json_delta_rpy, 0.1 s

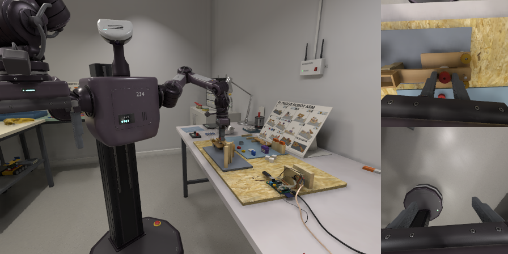R 425 -323 298, 0 0 -100, 0 -100 0, 110. L 201 493 93, 0 0 -100, -80 60 0, 30. Base. Camera 847 -339 410, -72 66 -23, 68 73 -3

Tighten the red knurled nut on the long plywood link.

{"left": {"grip": 0.00}}
